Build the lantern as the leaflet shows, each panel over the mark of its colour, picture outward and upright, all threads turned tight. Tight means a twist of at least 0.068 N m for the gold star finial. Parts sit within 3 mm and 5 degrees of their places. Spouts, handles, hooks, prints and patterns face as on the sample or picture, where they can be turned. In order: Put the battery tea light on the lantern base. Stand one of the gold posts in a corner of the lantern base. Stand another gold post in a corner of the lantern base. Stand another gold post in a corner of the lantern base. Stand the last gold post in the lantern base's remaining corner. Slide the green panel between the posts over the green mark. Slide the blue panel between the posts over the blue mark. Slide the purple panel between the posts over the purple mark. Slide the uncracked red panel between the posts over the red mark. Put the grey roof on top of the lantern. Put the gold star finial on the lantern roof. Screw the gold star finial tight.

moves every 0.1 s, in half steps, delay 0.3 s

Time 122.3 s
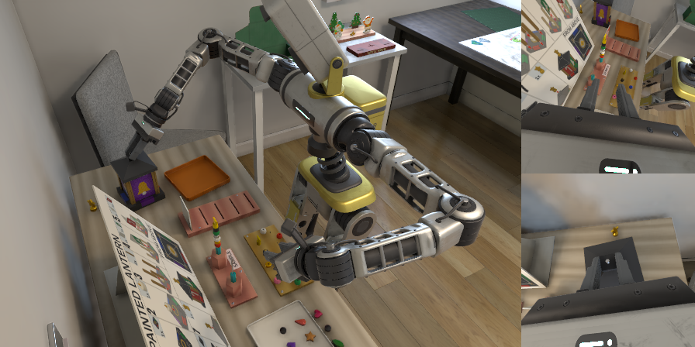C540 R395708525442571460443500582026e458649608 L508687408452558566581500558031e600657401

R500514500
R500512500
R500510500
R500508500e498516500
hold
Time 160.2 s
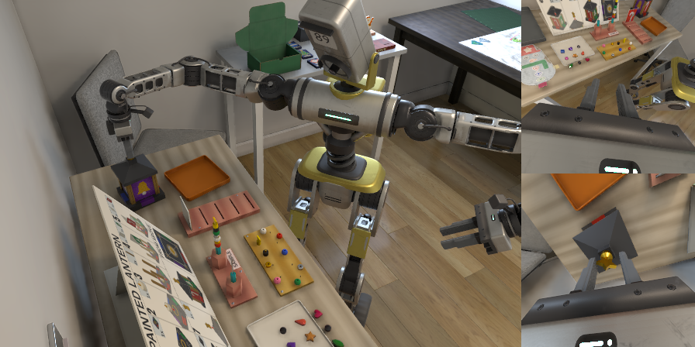C540 R396705524500600500550500413040e444660578 L605687416421558521526500597031e680660469

R500500500500500500460
hold
hold
hold
hold
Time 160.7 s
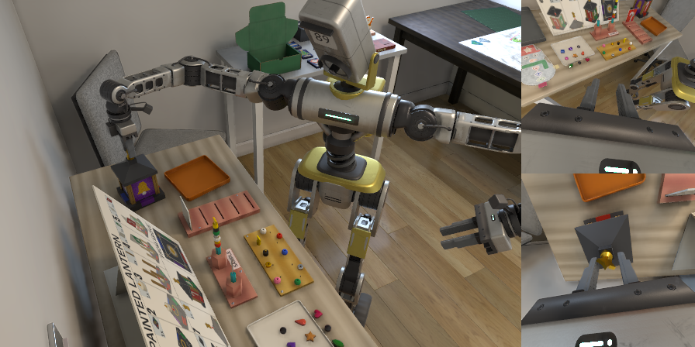C540 R396704525500600500558500418006e444660578 L605687416421558521526500597031e680660469

hold
R500504500500516500500
R500506500500536500500
R500506500500562500500
R500506500500588500500
R500506500500600500500
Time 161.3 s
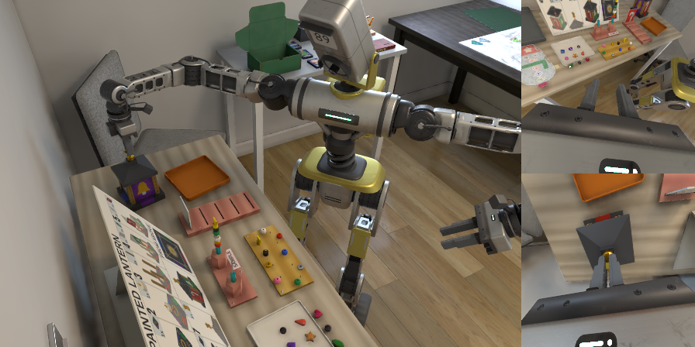C540 R396705525500600500550500414006e444660578 L605687416421558521526500597031e680659469

R500506500500600500500
R498506500500600500500
R498506500500602500500
R500506500500602500500
R500506500500602500500
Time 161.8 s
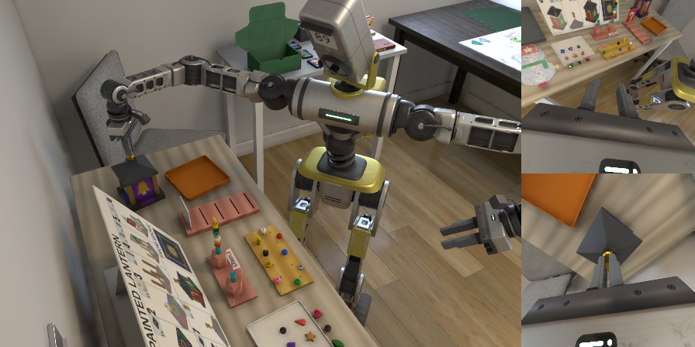C540 R396705525500600500470500405006e444660578 L605687416421558521526500597031e680660469

R500506500500602500500
R500506500500600500500
R500506500500600500500
R500506500500602500500
R500506500500602500500
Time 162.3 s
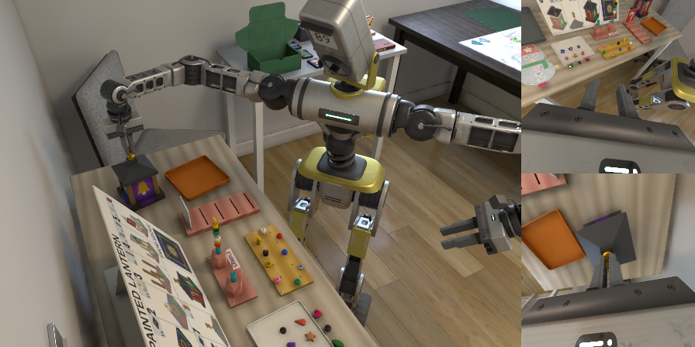C540 R396705525500600500405500470006e444660578 L605687416421558521526500597031e680660469

R500506500500602500500
R500506500500602500500e498506498
R500504498500600500500
R500504498500600500500
R500504500500596500500
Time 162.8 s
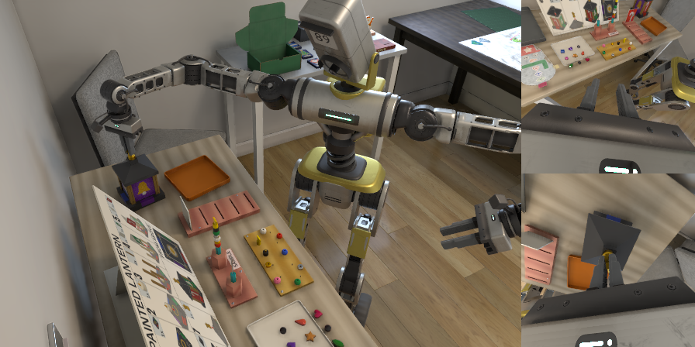C540 R396705525500600500420500560006e444660578 L605687416421558521526500597031e680660469

R500504500500572500500
R500504500500542500500
R500504498500520500500
hold
hold
